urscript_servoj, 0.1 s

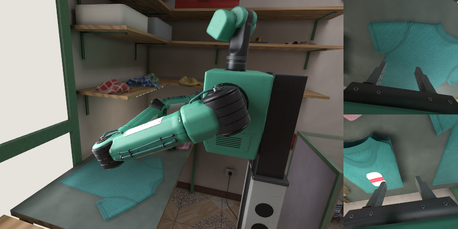R joints 49 59 -65 119 47 -77 58, 554 -292 917, 40 0 -92, 0 100 0, 68. L joints 62 5 -83 107 -127 106 -71, 438 -90 936, 20 5 -98, -23 97 0, 68. Torso joints 697. Base. Camera 78 775 1387, 26 -92 -28, -96 -28 5
servoj([0.8621, 1.0333, -1.1428, 2.0806, 0.8218, -1.3391, 1.0157]) # right
rq_move(98) # right
servoj([1.0899, 0.0846, -1.4457, 1.8703, -2.2136, 1.8484, -1.2456]) # left
rq_move(98) # left
set_torso([0.697])
set_base([0.000, 0.000, 0.0000])

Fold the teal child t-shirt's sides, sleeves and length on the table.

servoj([0.9045, 0.9053, -1.1569, 1.9624, 0.8230, -1.3809, 0.9951]) # right
rq_move(103) # right
servoj([1.1018, 0.0716, -1.4745, 1.8422, -2.2059, 1.8260, -1.1971]) # left
rq_move(103) # left
set_base([0.000, 0.000, 0.0001])
